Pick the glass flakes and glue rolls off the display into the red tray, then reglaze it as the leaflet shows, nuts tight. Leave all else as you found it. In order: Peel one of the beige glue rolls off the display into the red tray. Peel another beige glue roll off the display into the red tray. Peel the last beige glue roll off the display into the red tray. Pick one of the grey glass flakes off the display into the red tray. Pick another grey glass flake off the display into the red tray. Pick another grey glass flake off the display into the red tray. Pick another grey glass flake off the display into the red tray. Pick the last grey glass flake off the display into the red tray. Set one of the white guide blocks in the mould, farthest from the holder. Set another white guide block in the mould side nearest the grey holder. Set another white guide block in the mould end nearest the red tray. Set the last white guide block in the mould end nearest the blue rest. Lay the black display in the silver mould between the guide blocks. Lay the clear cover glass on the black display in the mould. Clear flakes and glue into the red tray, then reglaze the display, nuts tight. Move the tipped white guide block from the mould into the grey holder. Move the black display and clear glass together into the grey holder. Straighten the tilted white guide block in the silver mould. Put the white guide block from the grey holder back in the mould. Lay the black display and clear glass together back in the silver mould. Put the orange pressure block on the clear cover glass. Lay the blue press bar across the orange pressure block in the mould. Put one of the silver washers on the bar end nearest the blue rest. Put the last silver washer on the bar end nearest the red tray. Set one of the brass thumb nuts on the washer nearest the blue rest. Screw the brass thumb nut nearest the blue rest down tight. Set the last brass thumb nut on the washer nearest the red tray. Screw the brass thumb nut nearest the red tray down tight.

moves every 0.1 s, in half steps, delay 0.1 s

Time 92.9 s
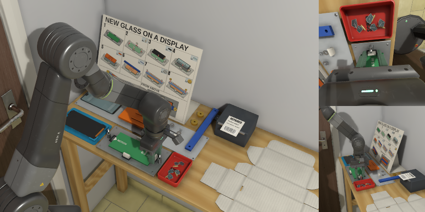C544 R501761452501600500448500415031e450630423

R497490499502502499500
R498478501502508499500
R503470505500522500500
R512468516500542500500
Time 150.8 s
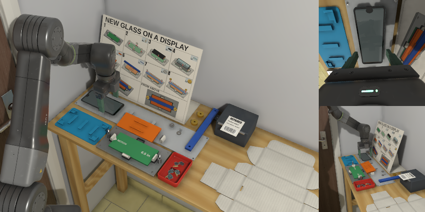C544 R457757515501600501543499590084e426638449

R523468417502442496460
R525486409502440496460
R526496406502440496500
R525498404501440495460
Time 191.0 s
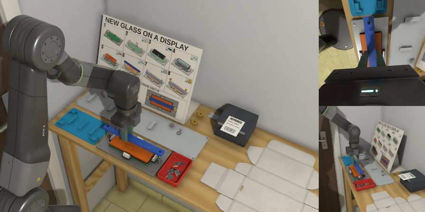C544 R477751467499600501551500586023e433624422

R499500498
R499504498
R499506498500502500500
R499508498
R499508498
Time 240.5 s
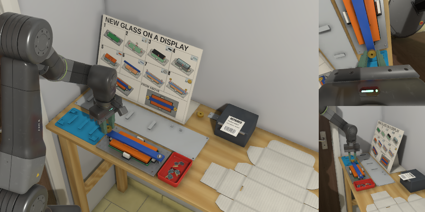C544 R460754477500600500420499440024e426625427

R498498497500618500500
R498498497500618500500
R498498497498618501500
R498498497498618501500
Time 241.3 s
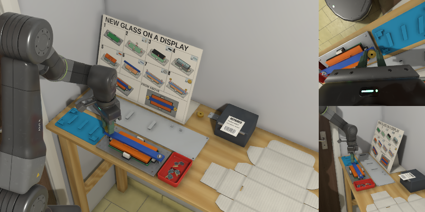C544 R460754477499600500459499591024e426625427

R496498498498618501500
R496498498498618501500
R496498498500618500500
R497498499500618500500
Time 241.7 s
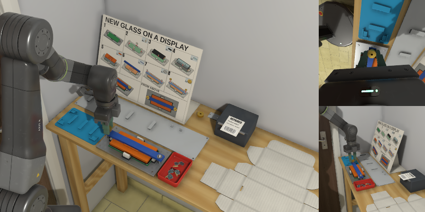C544 R460754477500600500545500589024e426625427

R497498499500618500500
R497498499500618500500
R497498499500618500500
R497498499500610500500
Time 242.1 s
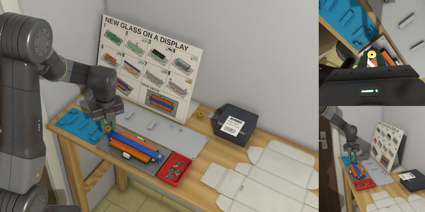C544 R460754477500600500598500521024e426625427

R497498499500570500500
hold
hold
hold
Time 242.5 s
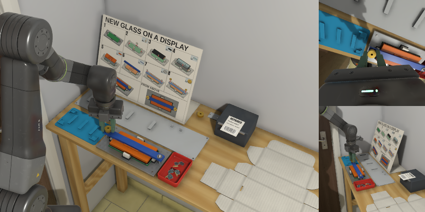C544 R460754477500600500599500490024e426625427

R497498499500498500510
R497498499500488500507
R497498499501446502500
R497498499501404502500
R499498498502386499500
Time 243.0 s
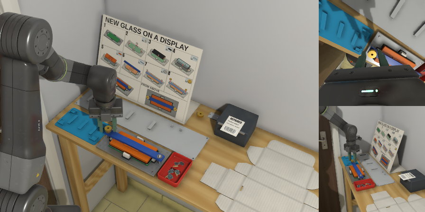C544 R460754477499600500596501528031e426625427

R499500498502384499500
R499500498500384500500
R499498498500382500500
R499498498500382500500
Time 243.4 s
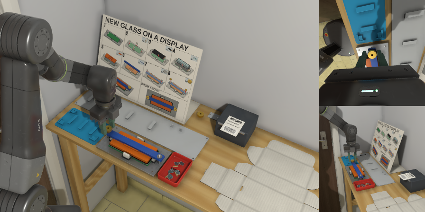C544 R460754477499600500539500592031e426625427

R499500498500384500500
R500500500500384500500
R499498498503382501500
R499498498503382501500
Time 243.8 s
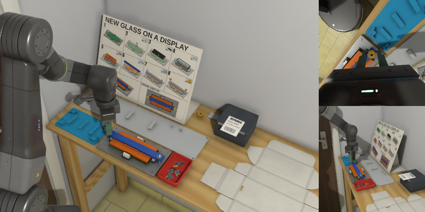C544 R460754477499600500453499588031e426625427

R499498498500382500500
R499500498499384498500
R499500498500384500500
R499498498500382500500
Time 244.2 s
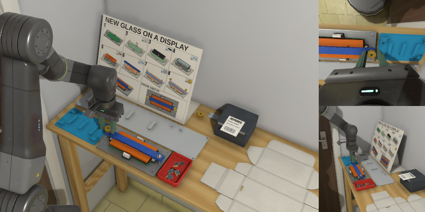C544 R460754477499600499402499519031e426625428

R499498498502382499500
R499498498502384499500
R499500498500384500500
R499500498500382500500
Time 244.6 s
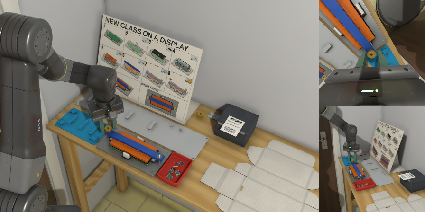C544 R460754477500600499423499436031e426625427

R499498498500382500500
R499498498500384500500
R500498500503384501500
R500500500503382501500
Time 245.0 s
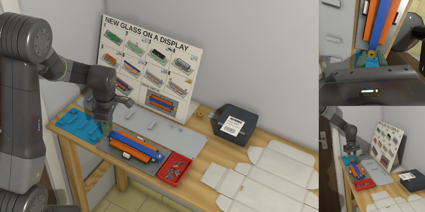C544 R460754477500600500502500400031e426625427

R499500498500382500500
R499498498500384500500
R499498498502392499482
R499498498502430499500
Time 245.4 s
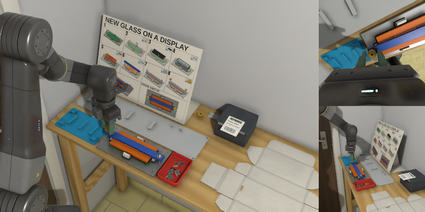C544 R460754477500600500577500437031e426625427

R499500498500480500500
R499500498500544500500
R497500499500594500500
R499500498500614500500
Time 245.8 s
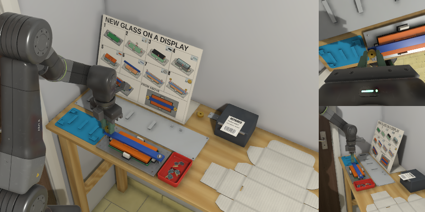C544 R460754477500600500560500420024e426625427

R499500498500618500500
R499500498498618501500
R499500498498618501500
R499500498500618500500
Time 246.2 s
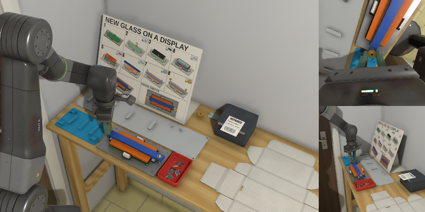C544 R460754477500600500475500403024e426625427

R499500498500618500500
R498500497498618501500
R498500497498618501500
R498500497498618501500
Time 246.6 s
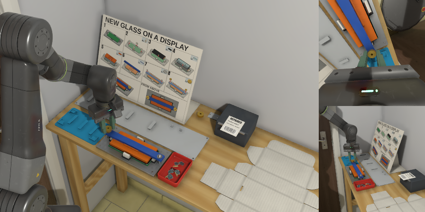C544 R460754477500600500409500459024e426625427

R498500497498618501500
R498500497498618501500
R496500498498618501500
R496500498498618501500
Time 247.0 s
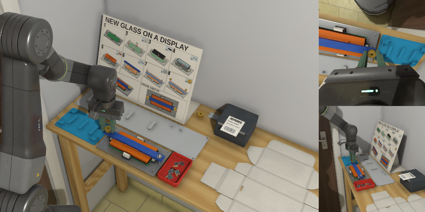C544 R460754477500600500411500546024e426625427

R496500498501618502500
R496500498500618500500
R496500498498618501500
R496500498501618502500
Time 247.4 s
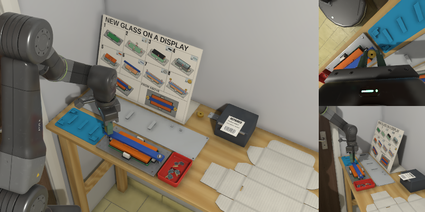C544 R460754477499600500480500598024e426625427

R496500498500618500500
R496500498500618500500
R497500499500618500500
R497500499501618502500
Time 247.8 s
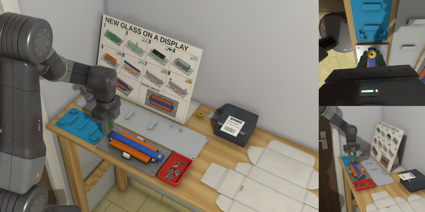C544 R460754477500600500564500577024e426625427

R497500499501618502500
R497500499498618501500
R497500499498610501500
R497500499500568500500
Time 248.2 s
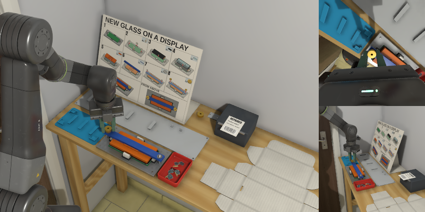C544 R460754477500600500600500500024e426625427

R497500499500524500500
hold
hold
R497500499500498500510
R497500499500488500507
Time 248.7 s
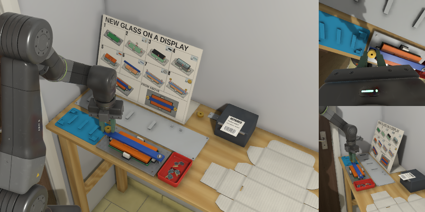C544 R460754477500600500599500489024e426625427

R497500499500446500500
R497500499501404502500
R499498498503386501500
R499498498502382499500
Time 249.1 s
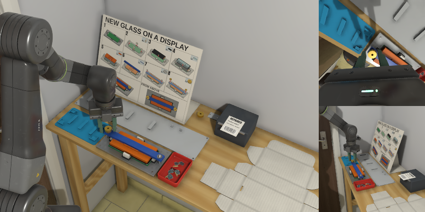C544 R459754477499600500593501538031e426625427

R499498498500382500500
R499498498500384500500
R500498500502384499500
R499500498502382499500
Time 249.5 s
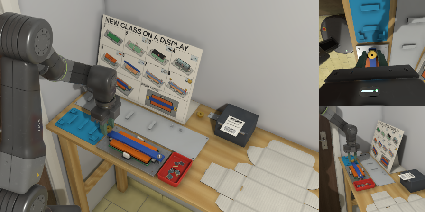C544 R460754477499600500529500596031e426625427

R499500498500382500500
R499498498500384500500
R499498498500384500500
R499500498500382500500
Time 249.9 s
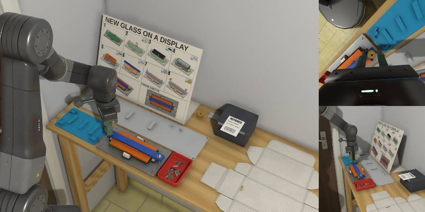C544 R460754477499600500444499583031e426625427

R499500498500382500500
R499498498500382500500
R499498498502384499500
R499498498503384501500
